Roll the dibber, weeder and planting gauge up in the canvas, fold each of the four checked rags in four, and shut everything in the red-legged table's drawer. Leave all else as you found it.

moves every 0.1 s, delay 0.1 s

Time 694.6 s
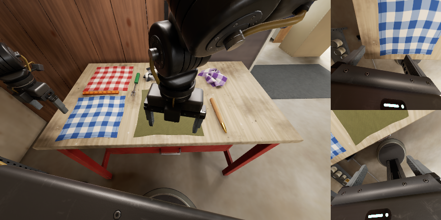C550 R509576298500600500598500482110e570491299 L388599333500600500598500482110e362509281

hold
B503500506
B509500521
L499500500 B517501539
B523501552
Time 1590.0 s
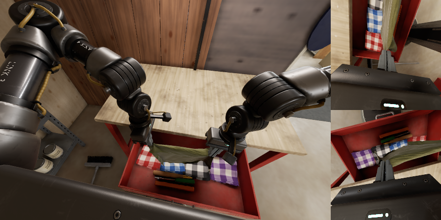C550 R548619296485599493403486518002e614527305 L488619306512599489482492402001e429528340

hold
hold
hold
hold
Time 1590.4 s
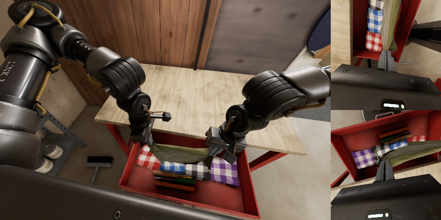C550 R548619296485599493403486518002e614527305 L488619306512599489482492402001e430528340

hold
hold
hold
hold
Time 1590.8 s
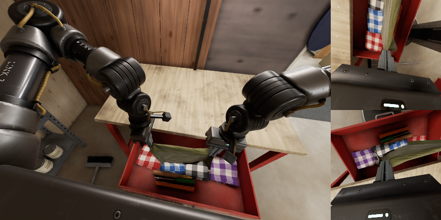C550 R548619296485599493403486518002e614527305 L488619306512599489482492402001e429528340

hold
hold
R501496502501500500500 L500496502
R501492504502500499500 L501492504501500500500
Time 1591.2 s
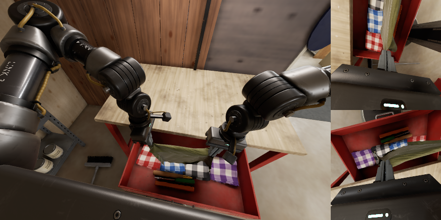C550 R548619296485599494403486518002e614526304 L488619306512599489482492402001e429528340

R501486509503500499500e497483495 L501487509503500500500
R501481513503500498500 L502482512504500501500
R502475517504501498500 L502476517505500501500
R503472519505501497500 L503473519505500501500
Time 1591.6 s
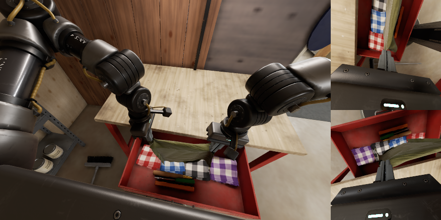C550 R548613300487599498402487518002e614518302 L489612310511599493482496402001e429521338

R504472521505500497500 L503473521506500501500
R504472523506500497500 L503473523506499501500
R504475525506500497500 L504475525506499500500e497479490
R504477527506501497500 L504477527507500501500e499480491
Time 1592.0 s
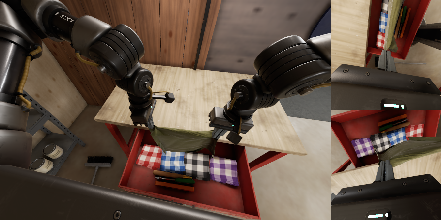C550 R550601309491599505402490517002e613509298 L490601319510599502483503402001e427512334

R504479530505501497500 L505479530507500501500e501483492
R505480531505500497500 L505481530506500501500
R506482532506500497500 L505482532506499501500e504485493
R506484532506500497500 L505483532507499501500e506480490
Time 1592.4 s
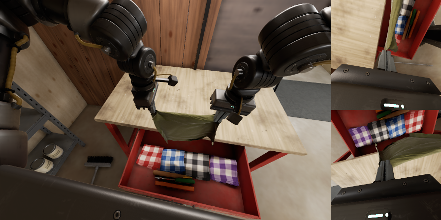C550 R551593321495599512402493517002e611504296 L492593331509599510483512402001e428505331

R506487532506501497500 L506487533507500501500e508483491
R506491533506501497500 L506491533507500501500
R507495535506500497500e491497503 L506495535506500500500
R507498536506500497500 L506497536506500500500
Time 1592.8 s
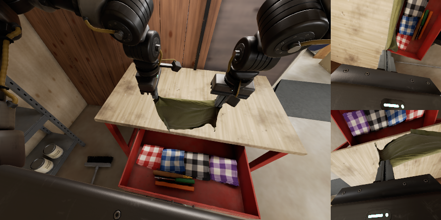C550 R554588335499598521402495518002e608502297 L494587345508598519483521404001e431501329

R506499537507500498500 L506499537507499500500
R506499537506500498500 L506499536507499500500
R507499536506500498500 L506499536507500500500
R507500535506501498500 L506500536507500500500
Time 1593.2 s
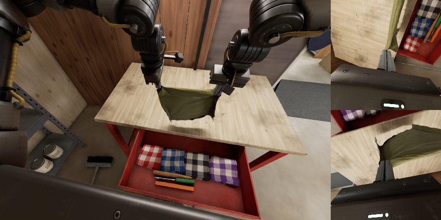C550 R557587350502596528402497517002e604504299 L497587360507596528483529406001e435504331

R506500536507501498500 L507500536507500500500e511504503
R506499536507500497500 L507499536507500500500e512503502
R507499535506500497500 L507499535506500500500e512504502
R507499534506500498500 L506499534506499500500
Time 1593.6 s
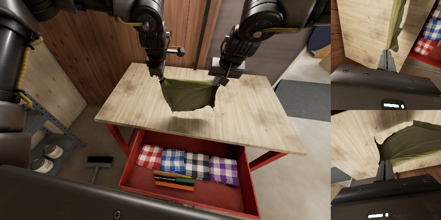C550 R559587365506593536402499517002e600507303 L500587375507593536483537409001e439505332

R506500532506500498500 L506499532506500499500
R505500530505500499500 L505500531506500499500
R505500528505501499500e490504506 L504500528505500499500
R505500526505501499500 L505500526505500499500
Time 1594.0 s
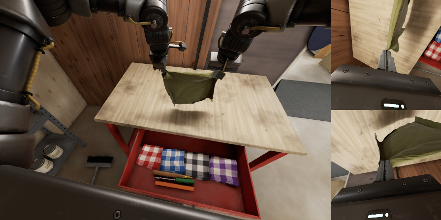C550 R562587378508590543402500518002e597509306 L502587388508590543484544411001e443509334

R504499525505500499500 L505500525505500499500
R504500524504500499500 L504500524505500500500
R505500525504500499500 L505500525504500500500
R505500525504500499500 L505500525504500499500
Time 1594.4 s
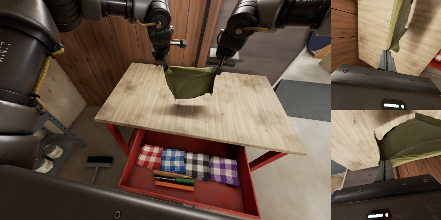C550 R564587388509587548402500518002e593512308 L504587399508587548484549414001e448512335

R505500525504500500500 L504499525504500499500
R504500524505500499500 L504500524505500499500
R504500524505500499500 L504500524505500499500
R504500524504500499500 L505500524505500499500
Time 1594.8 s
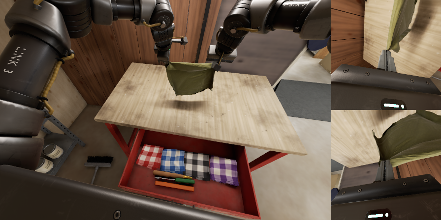C550 R566588399510584553402500518002e589516311 L506587409509584553485554417001e452516336

R504500522504500500500 L504499522504500499500
R504500518503500500500 L503500519503500499500
R503499513503500499500 L502499513502500500500
R501500508 L502500508502500500500
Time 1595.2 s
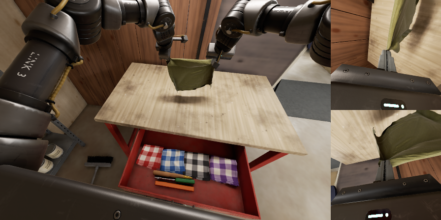C550 R567588407510582557402500518002e585520313 L507587418510582557485558420001e456519337

hold
R500499501
hold
hold
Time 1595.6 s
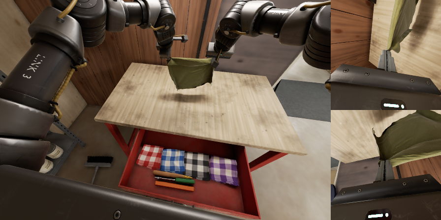C550 R567588409511581558402500518002e585520313 L507587419510581558485559421001e456520337

hold
hold
hold
hold
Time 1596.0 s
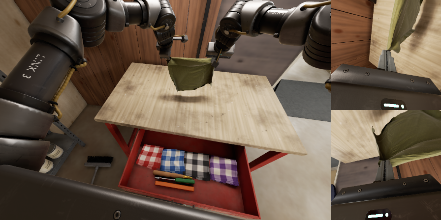C550 R567588409511581558402500518002e585520313 L507587419510581558485559421001e456520337

hold
hold
hold
hold
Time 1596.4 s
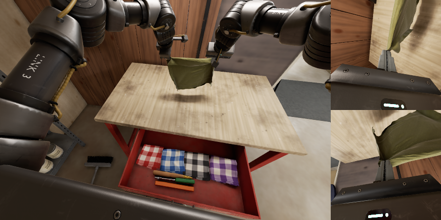C550 R567588409511581558402500518002e585520313 L507587419510581558485559421001e456520337

hold
hold
hold
hold
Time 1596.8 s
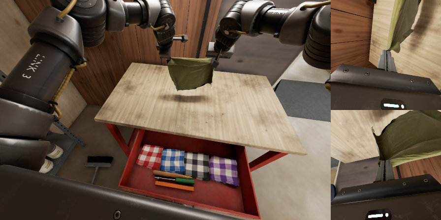C550 R567588409511581558402500518002e585520313 L507587419510581558485559421001e456520337

hold
hold
hold
hold
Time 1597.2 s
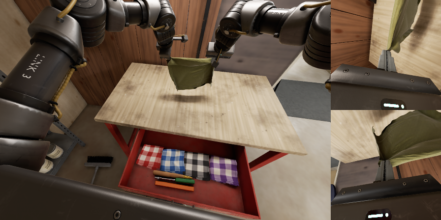C550 R567588409511581558402500518002e585520313 L507587419510581558485559421001e456520337

R499501496 L499500497
R498502492499500501500 L499500493499500500500
R497504486497500501500 L497499486497500501500
R496506480495500501500 L497500479496500501500
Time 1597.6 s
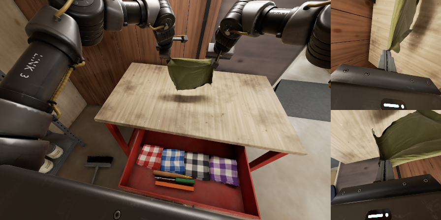C550 R567589406510582556402500518002e587519313 L507587416510582556485557419001e455519337

R495509474495500501500 L496500473495500501500
R494510471494500501500 L495500471494500501500
R494511469493500501500e510492495 L494501469493500501500e489488496
R493510468493500501500 L494502468493500501500
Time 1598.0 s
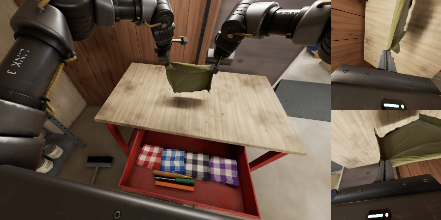C550 R564593395509586549402500518002e591517311 L505588405509586550484551415001e450515336

R493511468493500501500 L494501468493500501500
R492511468493500501500 L494500468493500501500
R493511469494500501500 L494501469494500502500
R494510470494500501500 L494501470494500502500
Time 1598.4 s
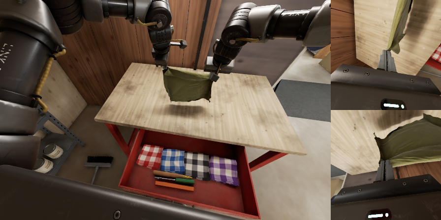C550 R561597382508591542402500518002e595516309 L502588392508590542484543411001e445511335

R494509472494500501500 L495501471494500501500
R494508474494500501500 L496501474494500501500
R494507475494500501500 L495501475494500501500
R495506477495500501500 L496501477495500501500e495494497
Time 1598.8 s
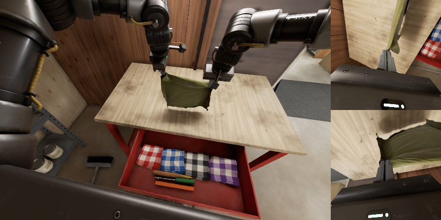C550 R559601371507594534402500518002e597516308 L500589381506594535483535408001e442510334

R496505478495500501500 L496500478495500501500e495494497
R496505478495500501500 L496500478495500501500e495495497
R495504479496500501500 L496501478495500501500
R495505479496500501500 L496501478496500501500
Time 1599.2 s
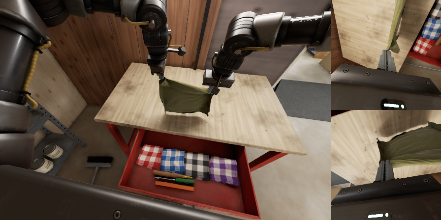C550 R557603362505596528402500518002e599515308 L499589372505596529483529406001e439507333

R495505478495500501500e502497498 L496501479496500501500e496492496
R496505478495500501500 L496501479495500501500e498488494
R496504479496500501500 L496500479495500501500e498489494
R496505479496500501500 L496500478496500501500
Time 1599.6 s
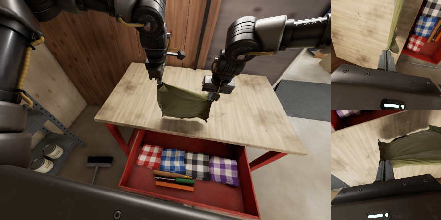C550 R555605353504597522402500518002e601515307 L497589363504597523483523404001e438504331

R496505481496500500500 L496500480496500501500
R496504484496500500500 L497501484496500500500
R497503488497500500500 L498501489497500500500
R498502492 L498501493
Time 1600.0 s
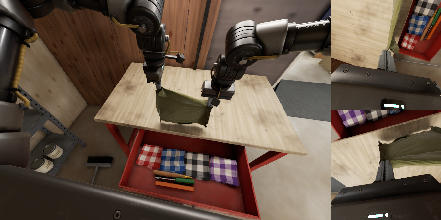C550 R554607346504598518402500518002e601515307 L496589356503598518482518403001e437503331

L499500496
hold
L500500499499500500500
L500500500
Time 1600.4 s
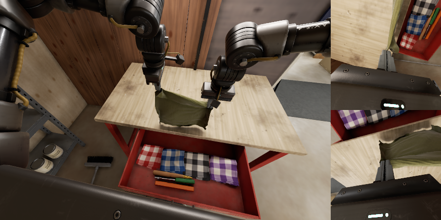C550 R554607345503598517402500518002e601515307 L496589355503598517482518403001e436503331

hold
hold
hold
hold
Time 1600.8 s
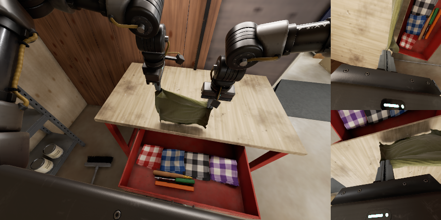C550 R554607345503598517402500518002e601515307 L496589355503598517482517403001e436503331

hold
hold
hold
hold
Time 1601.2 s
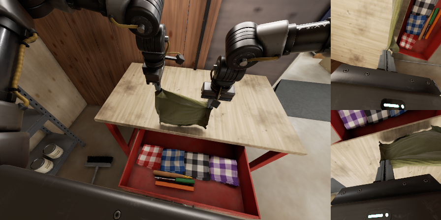C550 R554607345503598517402500518002e601515307 L496589355503598517482517403001e436503331

hold
hold
hold
hold
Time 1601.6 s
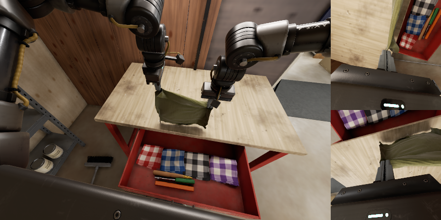C550 R554607345503598517402500518002e601515307 L496589355503598517482517403001e436503331

hold
hold
hold
hold
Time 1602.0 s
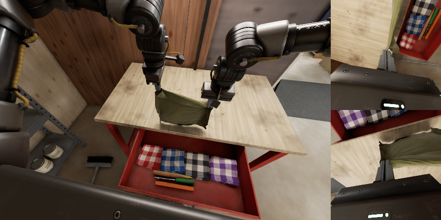C550 R554607345503598517402500518002e601515307 L496589355503598517482517403001e436503331

hold
hold
hold
hold
hold
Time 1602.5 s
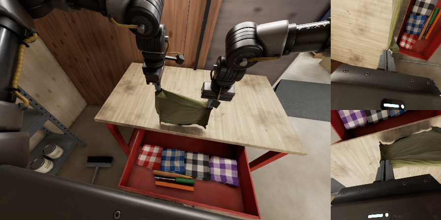C550 R554607345503598517402500518002e601515307 L496589355503598517482517403001e436503331

hold
hold
hold
hold
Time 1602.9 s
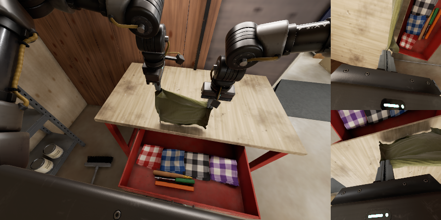C550 R554607345503598517402500518002e601515307 L496589355503598517482517403001e436503331

hold
R500501501 L500501501
R500504502 L500504502
R501508505 L501508505501500500500
R502512507 L501511508
R502514510501500500500 L502514511501500500500
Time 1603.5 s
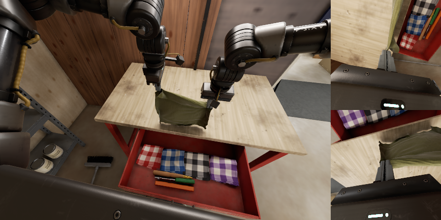C550 R554609347503598517402500518002e601518308 L496592357503598518482518403001e437505332

R502516511502500500500 L502517512502500500500
R503516513502500500500 L503518514502500500500
R503516513502500500500 L503518516503500499500
R503515514502500499500 L503519518503500499500
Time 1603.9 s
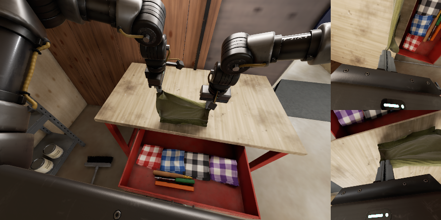C550 R555615351503598519402500518002e600523310 L497599362503598520482520404001e439511335

R503515514502500499500 L503520519503500500500
R502515515502500500500 L503520519503500500500e509512505
R502516515502500500500 L504520519503500499500
R503515514503500500500 L504519519503500499500
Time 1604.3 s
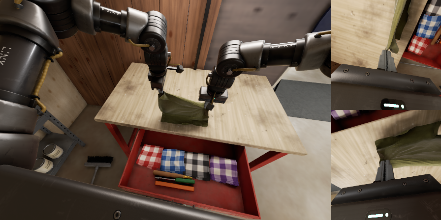C550 R556622357504598522402500518002e598528312 L498607370504597524483524405001e442516337

R503515514 L503519519503500499500
R503515515502500500500 L503519519503500499500
R503515515502500499500 L503520519503500500500
R502515515503500499500 L504520519503500500500
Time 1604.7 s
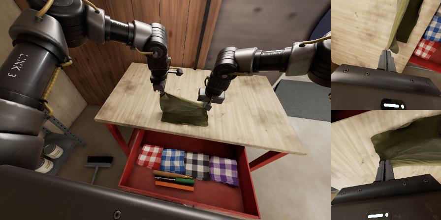C550 R557628364504597524402500518002e597534314 L500615378505596528483528406001e445524340

R502515514 L504519519504500499500
R503515514502500500500 L503519519504500499500
R503514514502500500500e495510503 L503519519503500499500
R503514514502500500500e494509503 L504519519503500499500
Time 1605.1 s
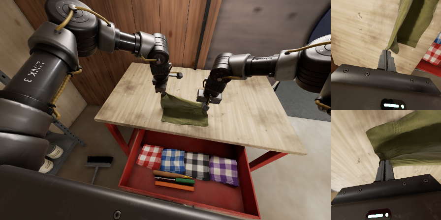C550 R558635370505596527402500518002e594539316 L501623386506595532483532407001e448531341

R502514514502500500500 L504519519503500499500
R502514513502500500500 L503519520504500500500
R502513513503500499500 L504519520504500500500
R503512513 L504518520504500499500e505524502
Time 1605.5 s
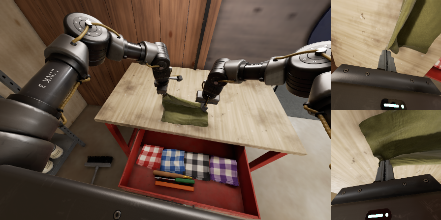C550 R559641375505595529402500518002e592544317 L503632394506593536483537408001e452539342

R502512512502500500500 L503518519504500499500
R502511513502500500500 L502518520504500499500
R502512513502500499500 L504518520504500499500
R503512513502500499500e496519501 L504519520504500499500e506512499
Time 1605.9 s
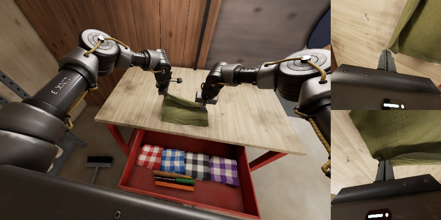C550 R560646381506595532402500518002e589549318 L504639403507591541484541410001e455548342

R503513512502500500500 L505519519505500499500
R503513512503500500500 L504518520504500500500e510531497
R502512512 L504518520504500500500e511532496
R502512512502500499500 L501518519503500500500
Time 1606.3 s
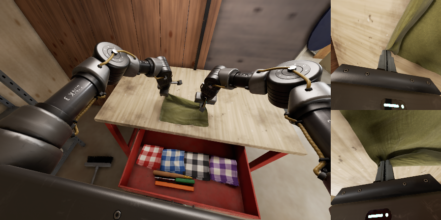C550 R561651386506593535402500518002e586556318 L506647411508589545484546413001e460559341

R502511512 L503516518504500499500
R502509511 L504513515
R502508510501500500500 L503512513
R502506509 L502509511
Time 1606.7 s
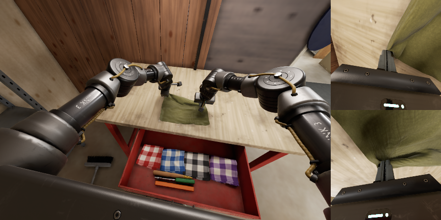C550 R562655391507593536402500518002e582560318 L507653418509587549485549414001e469568338

R501506507 L501507508
R501504505 L501504506501500500500e519518488
R501502503 L501502504e516514490
Le509508494
